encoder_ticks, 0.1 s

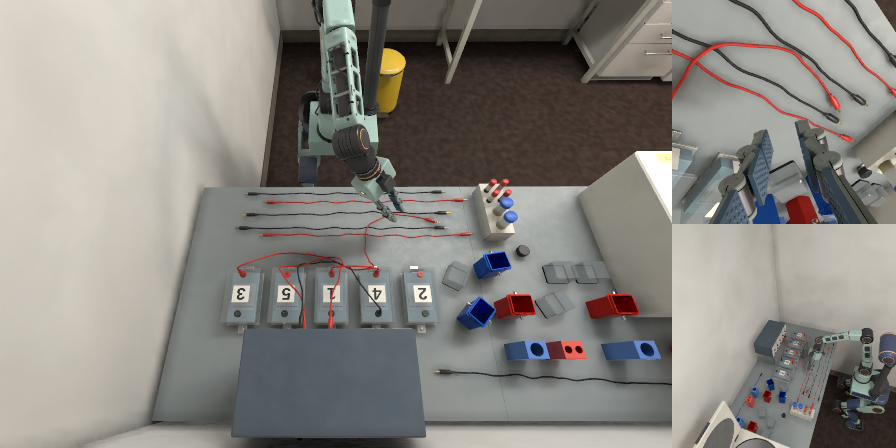R joints 3 6 9 110 32 56 -62, 473 170 123, 15 48 -87, -79 58 18, 27. Torso joints 136. Base. Camera 887 5 889, -44 0 -90, 0 100 0
2085,2118,2152,3294,2416,2687,1344,27,136,0,0,2048

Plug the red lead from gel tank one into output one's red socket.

2035,2124,2197,3315,2411,2645,1321,27,136,0,0,2048
